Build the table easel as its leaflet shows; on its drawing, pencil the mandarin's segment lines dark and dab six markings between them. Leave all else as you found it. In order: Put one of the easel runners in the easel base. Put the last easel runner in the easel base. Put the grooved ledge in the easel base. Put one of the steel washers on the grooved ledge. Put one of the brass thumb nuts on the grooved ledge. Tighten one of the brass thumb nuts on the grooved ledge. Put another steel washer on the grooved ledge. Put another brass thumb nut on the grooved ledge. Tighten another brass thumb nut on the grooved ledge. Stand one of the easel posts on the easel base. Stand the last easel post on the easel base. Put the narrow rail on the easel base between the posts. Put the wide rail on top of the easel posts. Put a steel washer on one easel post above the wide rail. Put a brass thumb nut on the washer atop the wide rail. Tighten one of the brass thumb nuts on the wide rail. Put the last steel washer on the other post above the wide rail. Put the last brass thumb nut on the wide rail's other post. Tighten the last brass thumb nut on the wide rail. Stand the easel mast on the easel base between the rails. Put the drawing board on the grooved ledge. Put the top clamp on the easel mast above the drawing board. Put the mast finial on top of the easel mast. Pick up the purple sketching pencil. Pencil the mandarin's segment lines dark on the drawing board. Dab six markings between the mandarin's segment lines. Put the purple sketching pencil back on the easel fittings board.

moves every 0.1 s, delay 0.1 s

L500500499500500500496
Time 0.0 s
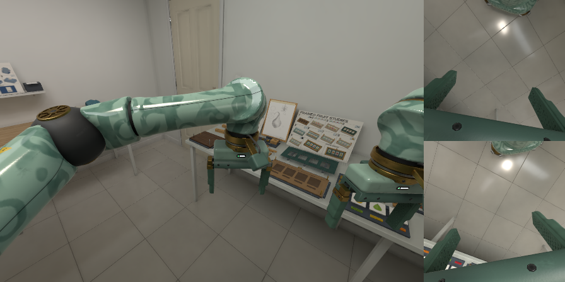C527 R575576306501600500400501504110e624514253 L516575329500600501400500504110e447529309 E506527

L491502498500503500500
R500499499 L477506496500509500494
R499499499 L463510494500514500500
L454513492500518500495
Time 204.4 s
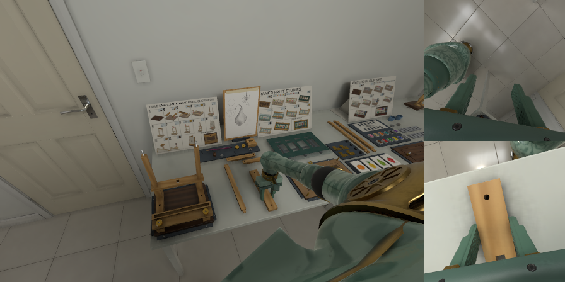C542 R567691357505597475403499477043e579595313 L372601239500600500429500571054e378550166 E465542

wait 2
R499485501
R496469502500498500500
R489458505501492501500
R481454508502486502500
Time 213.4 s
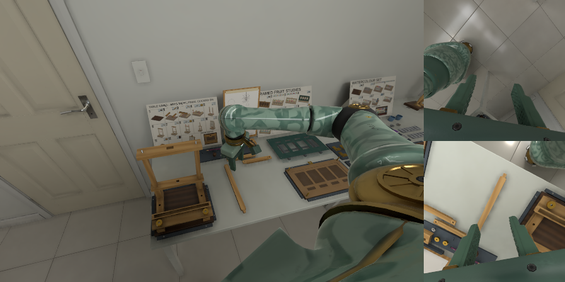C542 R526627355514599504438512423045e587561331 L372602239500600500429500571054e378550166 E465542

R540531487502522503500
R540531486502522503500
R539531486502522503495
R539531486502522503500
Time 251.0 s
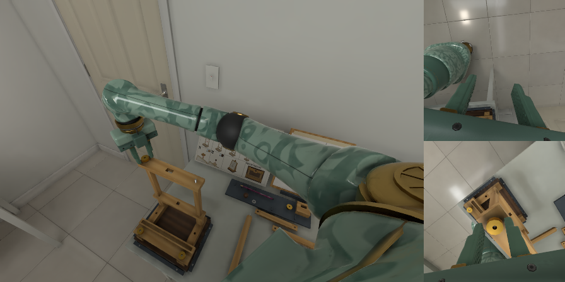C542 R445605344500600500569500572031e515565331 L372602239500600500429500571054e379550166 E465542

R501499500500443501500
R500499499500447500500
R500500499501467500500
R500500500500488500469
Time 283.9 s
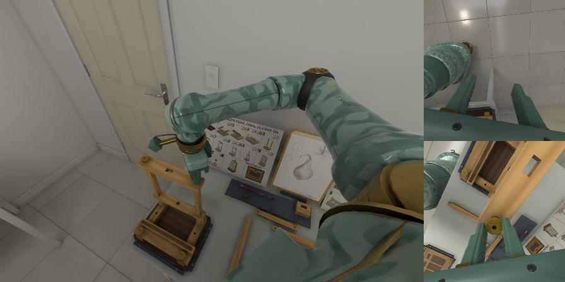C542 R489604324500600500466500594024e559544342 L372602239500600500429500571054e378550166 E465542

R501504500
hold
hold
R500500500
hold
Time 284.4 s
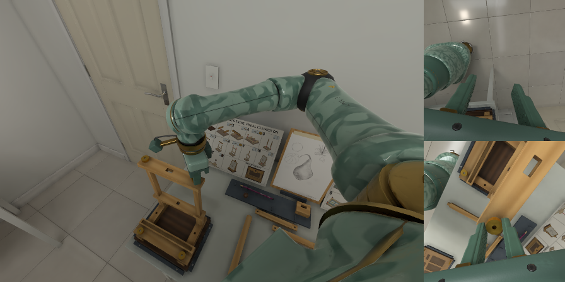C542 R489604324500600500466500594024e559545343 L372602239500600500429500571054e378550167 E465542

R500500500
hold
hold
R500500500500523500500
R500500500500546500500
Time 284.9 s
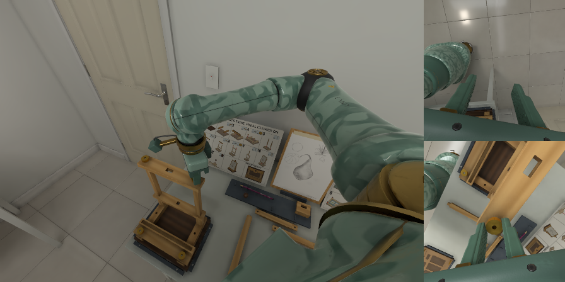C542 R488604324500600500466500594024e559545342 L372602239500600500429500571054e378550166 E465542

R500500500500556500500
R500500500500556500500
R501500500500556500500
R501500500500556500500
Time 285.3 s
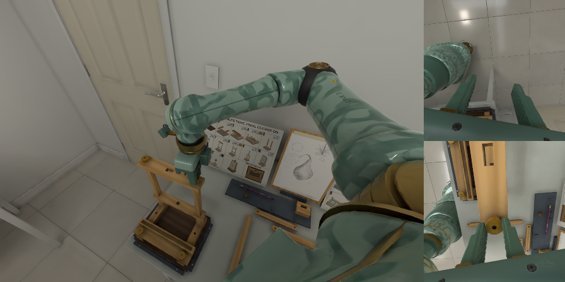C542 R488604324500600500538500592024e558541343 L372602239500600500429500571054e378550166 E465542

R500500499500556500500
R500500499500556500500
R500500500500556500500
R500500500500557500500
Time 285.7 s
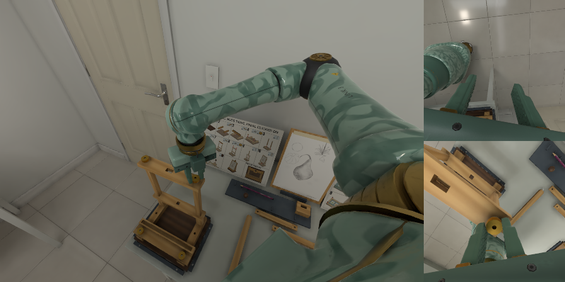C542 R489604324500600500594500535024e558536342 L372602239500600500429500571054e378550166 E465542

R500500500500557500500e497486498
R500500500500556500500
R500500499500556500500
R500500499500556500500
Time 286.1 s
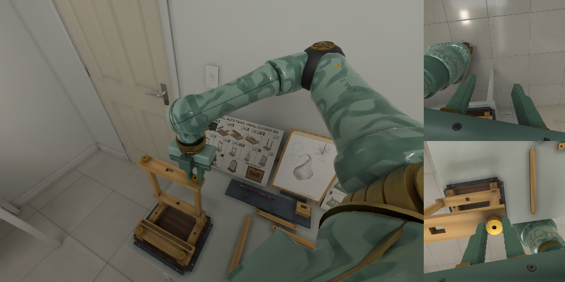C542 R489604324500600500589500454024e557531342 L372602239500600500429500571054e378550166 E465542

R500500500500556500500
R501500500500557500500
R500500500500557500500
R500500499500556500500
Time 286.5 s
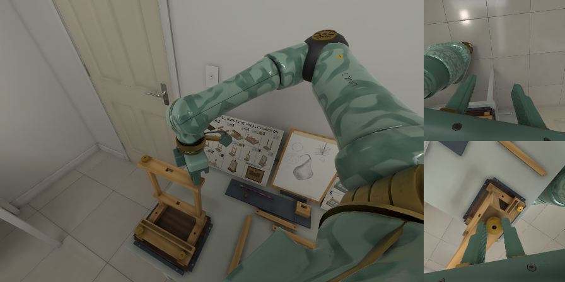C542 R489604324500600500526500403024e555526341 L372602239500600500429500571054e378550166 E465542

R500500499500556500500
R501500499500556500500e494484496
R501500500499556500500
R500500500499556500500e495491497
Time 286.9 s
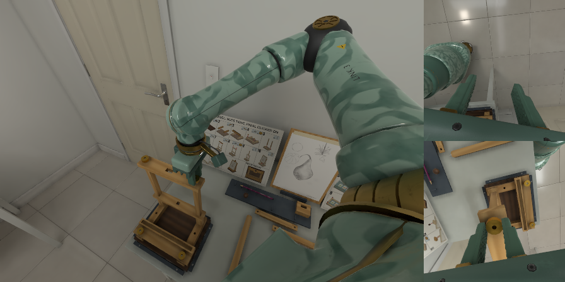C542 R488604324500600501447500415024e553520340 L372602239500600500429500571054e378550166 E465542

R500500500500557500500e498496499
R500500499500553500500e497498499
R500500500500533500500
R500500500500513500510
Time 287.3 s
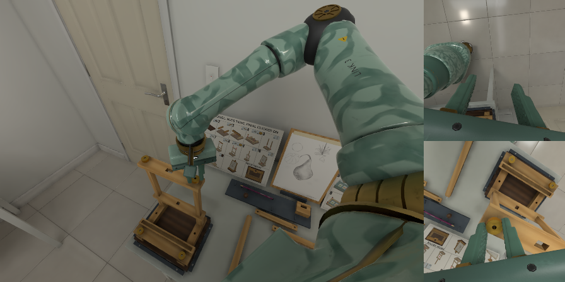C542 R488604324500600501402500480024e552517339 L372602239500600500429500571054e378550166 E465542

R501500500500503500507
R501500500500496500500
R500500500500477500500
R500500500500456500500
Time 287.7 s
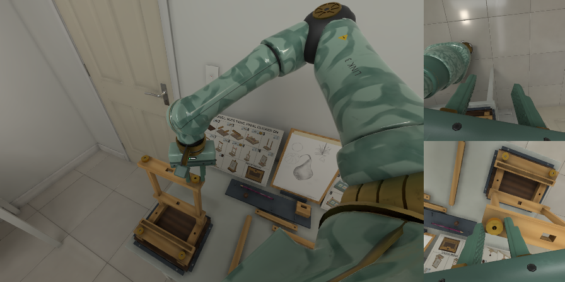C542 R489604324500600500401500490031e552517339 L372602239500600500429500571054e379550166 E465542

R500500500500446500500
R501500500500444500500
R501500500500444500500
R500499500500444500500
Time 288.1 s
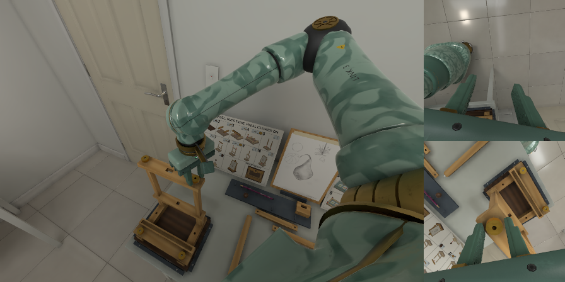C542 R489604324500600500432500427031e554522340 L372602239500600500429500571054e378550166 E465542

R500499500500444500500
R500500500500444500500
R501500500500444500500
R501500500500444500500
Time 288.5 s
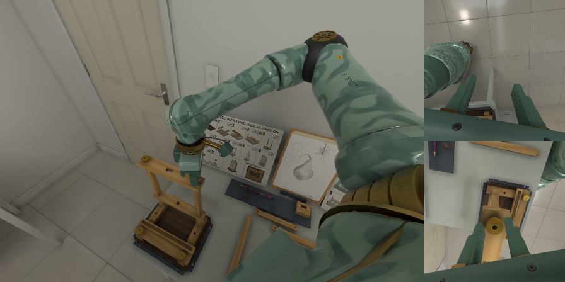C542 R488604324500600500507500400031e556528342 L372602239500600500429500571054e378550166 E465542

R501500500500444500500
R500500500500444501500
R500500500500444501500
R500500500500444500500
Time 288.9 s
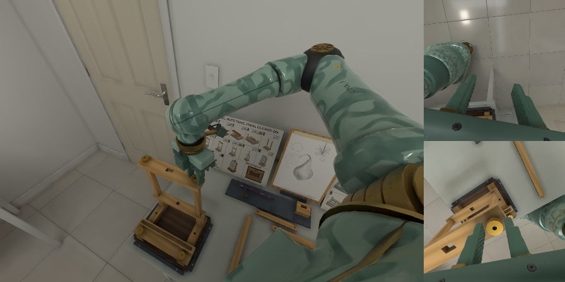C542 R489604324500600500578500438031e557533342 L372602239500600500429500571054e378550166 E465542

R501500500501444500500
R500500500501444500500
R500500500500444500500
R500499499500444500500
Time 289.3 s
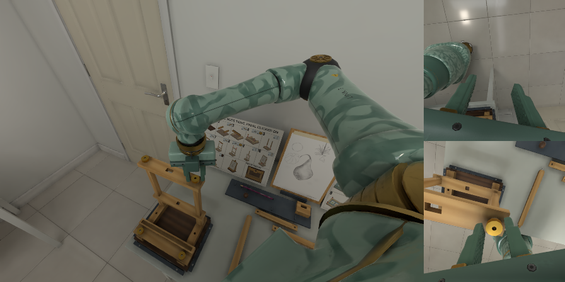C542 R489604324500600501599500515031e558538342 L372602239500600500429500571054e378550166 E465542

R501500500500444501500
R501500500500444500500
R500500500500444500500
R500499500500444500500
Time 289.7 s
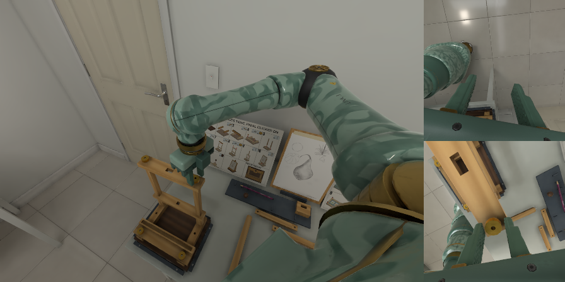C542 R489604324500600500556500583031e559543342 L372602239500600500429500571054e378550166 E465542

R500500500500444500500
R501500499500447500500
R501500499500467500500
R500500500500488500469
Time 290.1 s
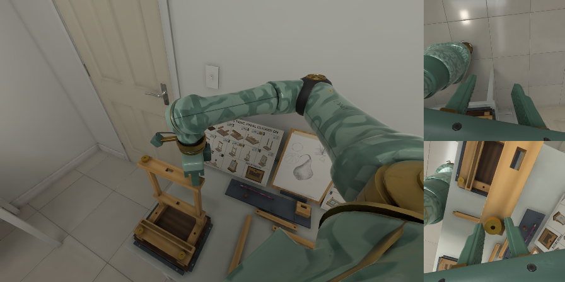C542 R489604324500600500479500598031e559548342 L372602239500600500429500571054e378550166 E465542

hold
hold
hold
hold
hold
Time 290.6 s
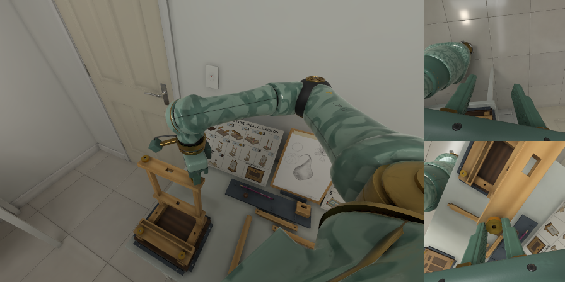C542 R488605324500600500468500595023e559549342 L372602239500600500429500571054e378550166 E465542

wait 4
R500500500500523500500
R500500500500546500500
R500500500500555500500
R500500500500556501500
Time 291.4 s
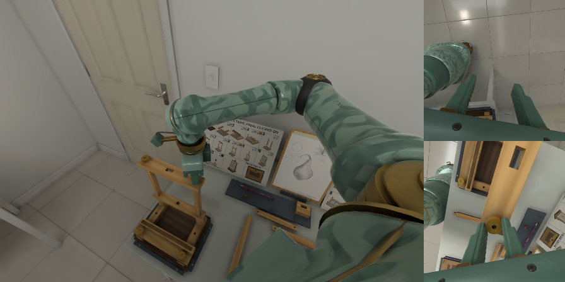C542 R488605324500600500500500600023e559547342 L372602239500600500429500571054e378550166 E465542

R500500500500556501500
R500500499500556500500
R500500499500557500500
R500500500500557500500
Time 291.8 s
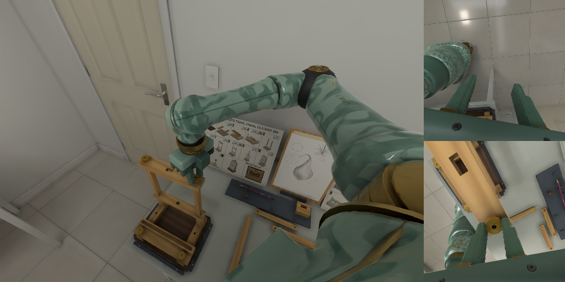C542 R488605324500600500573500568023e559542343 L372602239500600500429500571054e378550166 E465542

R500500500500556500500e498486500
R500500500500556500500
R500500500500557500500
R500500499500557500500
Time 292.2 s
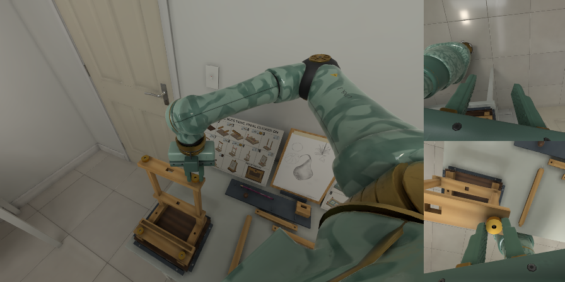C542 R488605324500600500600500492023e557537343 L372602239500600500429500571054e378550166 E465542

R500500499500556501500
R501500500500556500500
R501500500500556500500
R500500500500556500500
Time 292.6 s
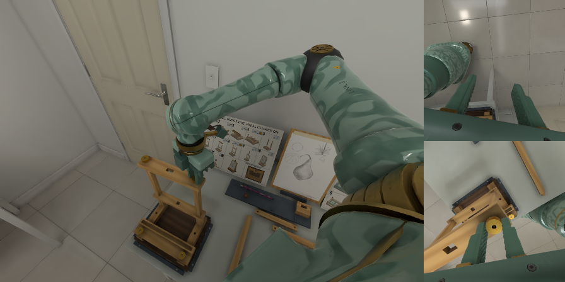C542 R488605324500600500561500421023e557532342 L372602239500600500429500571054e379550166 E465542

R500500499500556500500
R501500499500557500500
R501501499500557500500
R501501500500556500500
